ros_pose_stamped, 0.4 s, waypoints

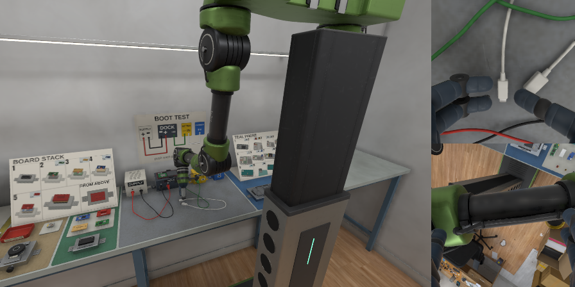R 169 -383 1563, -20 37 -91, 40 -82 -42, 126, tips 0 -75 146, 12 74 147, -12 74 147. L 384 295 873, 4 2 -100, -98 17 -4, 21, tips 0 20 129, 12 -18 131, -12 -18 131. Base. Camera -509 480 1525, 87 -36 -35, -37 -93 2
right_pose: {position: {x: 0.1693, y: -0.3828, z: 1.5630}, orientation: {x: -0.952, y: -0.220, z: 0.056, w: 0.207}}
right_gripper: {position: 0.1261}
right_thumb: {thumb_x: 0.0000, thumb_y: -0.0749, thumb_z: 0.1456}
right_index: {index_x: 0.0115, index_y: 0.0737, index_z: 0.1467}
right_middle: {middle_x: -0.0115, middle_y: 0.0737, middle_z: 0.1467}
left_pose: {position: {x: 0.3844, y: 0.2951, z: 0.8727}, orientation: {x: -0.643, y: 0.765, z: -0.007, w: 0.023}}
left_gripper: {position: 0.0208}
left_thumb: {thumb_x: 0.0000, thumb_y: 0.0196, thumb_z: 0.1292}
left_index: {index_x: 0.0115, index_y: -0.0183, index_z: 0.1307}
left_middle: {middle_x: -0.0115, middle_y: -0.0182, middle_z: 0.1309}
base: {forward: 0.0000, left: 0.0000, turn_left: 0.000}

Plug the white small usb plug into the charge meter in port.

right_pose: {position: {x: 0.1699, y: -0.3828, z: 1.5629}, orientation: {x: -0.952, y: -0.220, z: 0.056, w: 0.207}}
right_index: {index_x: 0.0115, index_y: 0.0736, index_z: 0.1468}
right_middle: {middle_x: -0.0115, middle_y: 0.0736, middle_z: 0.1468}
left_pose: {position: {x: 0.3852, y: 0.2946, z: 0.8534}, orientation: {x: -0.652, y: 0.758, z: 0.017, w: -0.013}}
left_gripper: {position: 0.0210}
left_thumb: {thumb_x: 0.0000, thumb_y: 0.0188, thumb_z: 0.1294}
left_index: {index_x: 0.0115, index_y: -0.0189, index_z: 0.1306}
left_middle: {middle_x: -0.0115, middle_y: -0.0184, middle_z: 0.1308}
